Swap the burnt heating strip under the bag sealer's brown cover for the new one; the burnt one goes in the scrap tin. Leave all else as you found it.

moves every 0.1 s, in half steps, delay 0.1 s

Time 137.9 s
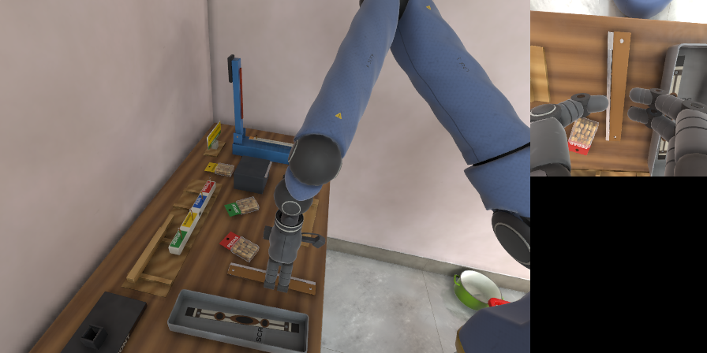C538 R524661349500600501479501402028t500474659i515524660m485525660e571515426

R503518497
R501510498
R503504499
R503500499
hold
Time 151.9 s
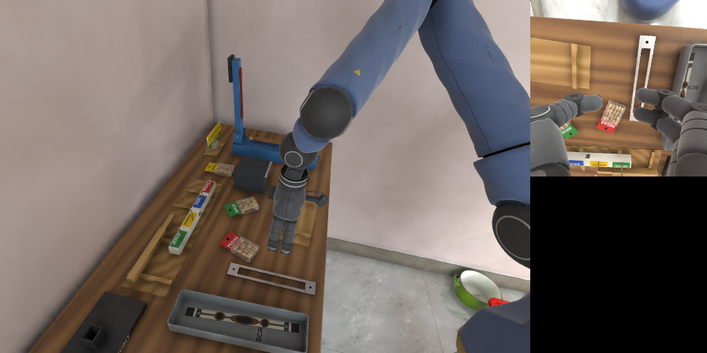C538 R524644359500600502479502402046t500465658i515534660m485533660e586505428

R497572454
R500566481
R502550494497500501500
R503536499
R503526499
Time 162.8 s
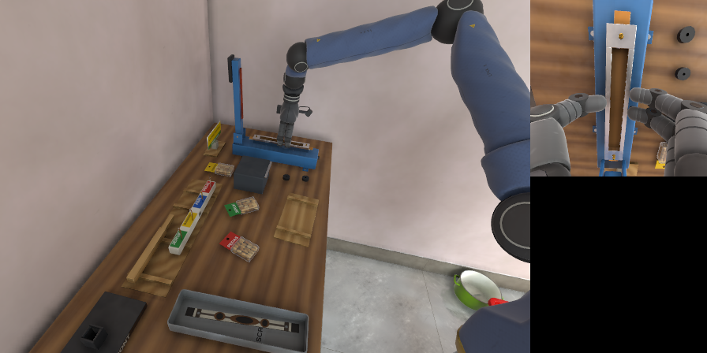C538 R535651495500600500478500402033t500470659i515526661m485526661e633524456

R501474498
R502466494m500501499
R504456478t500501500i500500499
R505452455
R507464420
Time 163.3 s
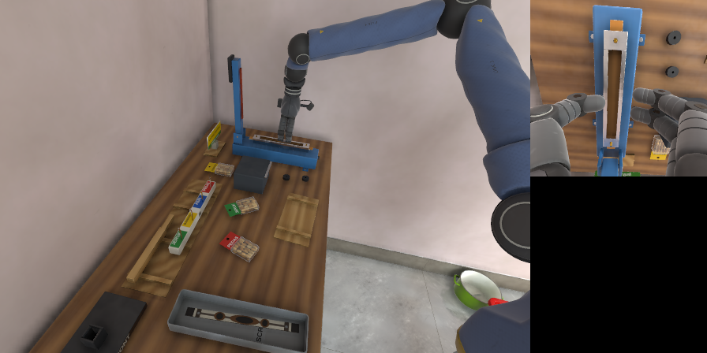C538 R535641490500600500478500402036t500470659i515528660m485528660e635519453

R507486388
R506510381500500500500
R507534390
R506560424
R501574460
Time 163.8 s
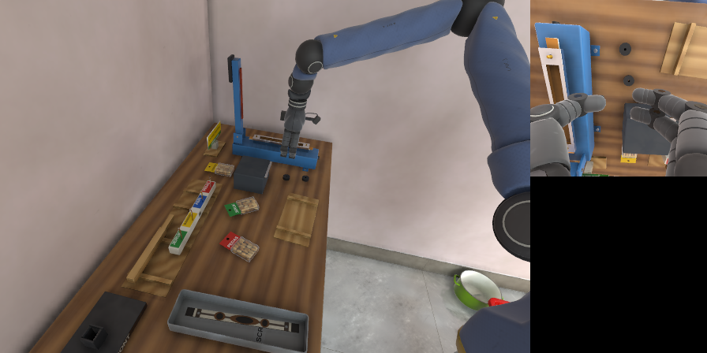C538 R536647462500600502478501402036t500470659i515528660m485529660e640521455

R502568484
R503554492
R503536497
R503524499
R501514498
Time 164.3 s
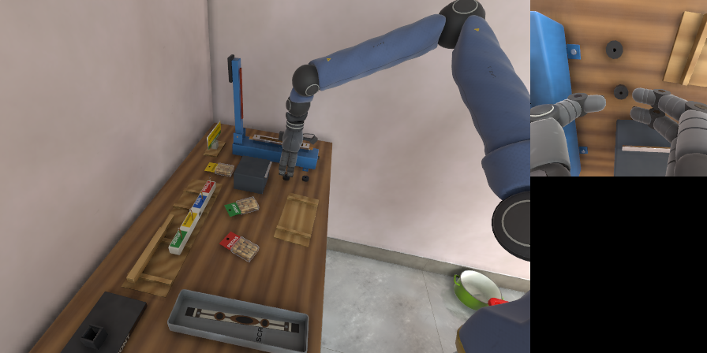C538 R536661460500600500478501402036t500470659i515528660m485529660e637528458

R501508498
R503502499
hold
hold
R503510499
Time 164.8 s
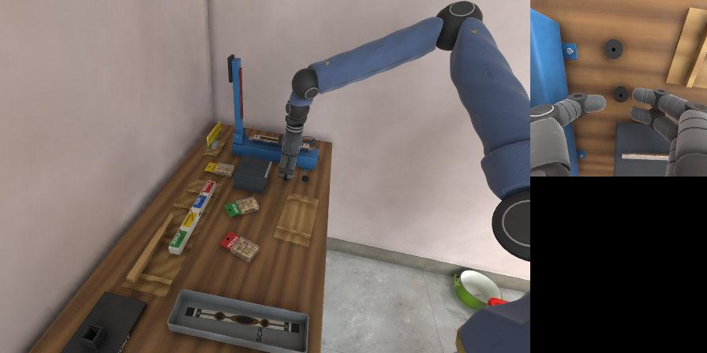C538 R536663460500600500478500402036t500470659i515528660m485529660e636529459

R503524499
R501524498
R501518498
R501512498
R503508499
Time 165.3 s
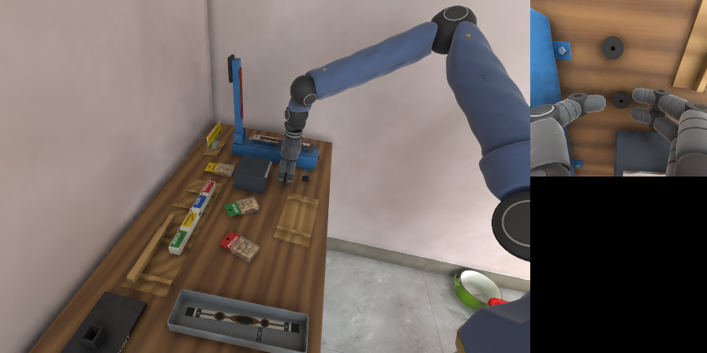C538 R536670460500600500478500402036t500470659i515528660m485529660e635533461

R503504499
R503502499
hold
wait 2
Rt500505500i500495500m500495500
hold
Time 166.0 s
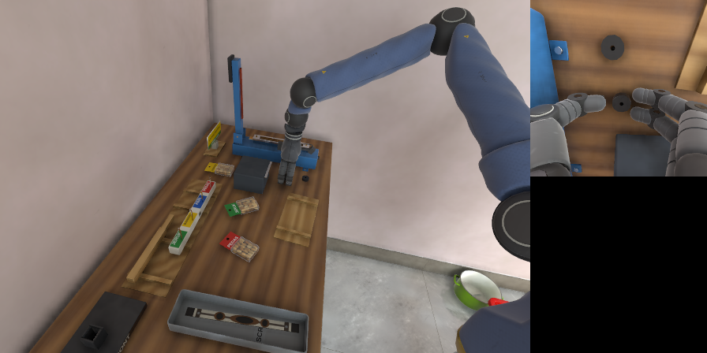C538 R536671460500600500479500402036t500470659i515528660m485529660e634533461

Ri500495500m500495500
Rt500503500i500495500m500495500
Ri500495500m500495500
Rt500503500i500495500m500495500
Rt500503500i500495500m500495500
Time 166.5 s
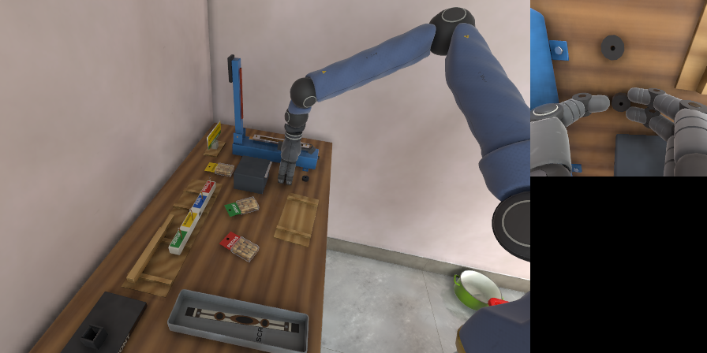C538 R536671460500600500478500402022t500476659i515520660m485520660e634533461

Rt500504500i500495500m500495500
Rt500499500i500495500m500495500
Rt500501498i500499499m500499499
Rt500504497i500498498m500498498
Rt500508496i500497497m500497497
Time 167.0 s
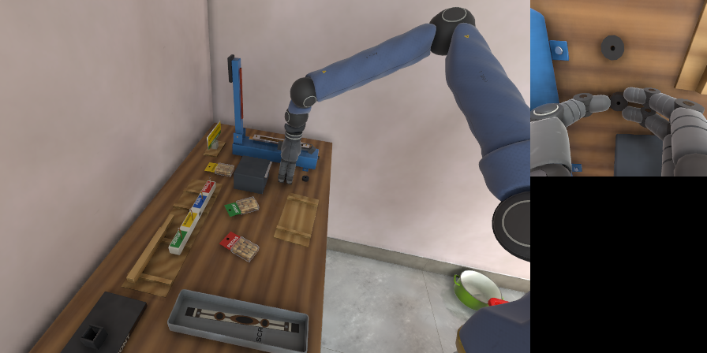C538 R536671460500600500478500402017t500476659i515516660m485516661e634533461

R501494498i500496498m500496498
R501490498t500507498i500494498m500494498
R503484499m500493497
R503476497i500493497
R501464496
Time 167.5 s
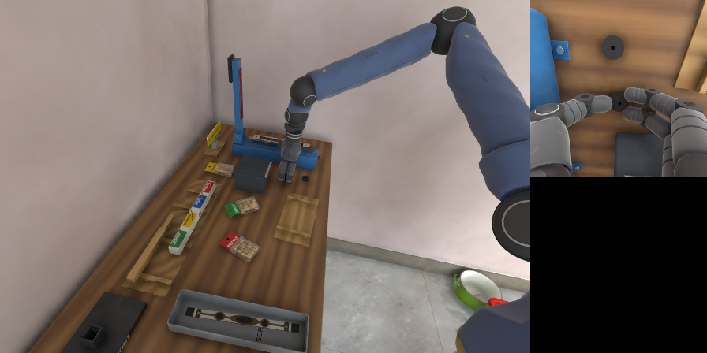C538 R536669460500600500478500402015t500479658i515517660m485517660e635533461

R501452498
R503436499e507470486
R503422499
R495408509500496500500
R482400528500488500500
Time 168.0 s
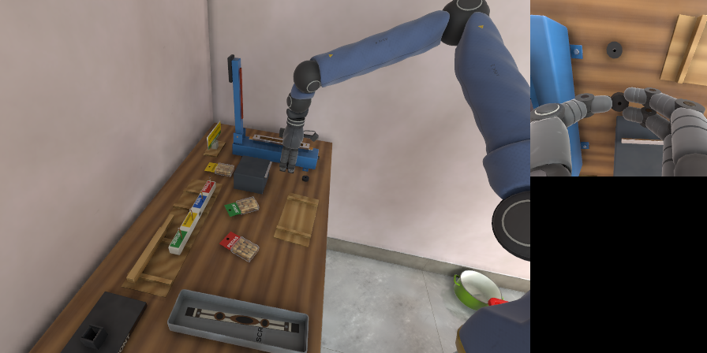C538 R536655460500600501478501402015t500479658i515517660m485517660e638524457

R463416551500478500500
R444452574500464500500
R436480586501454498500e421506496
R439494584500454500500e420516499
R443498578502456501500
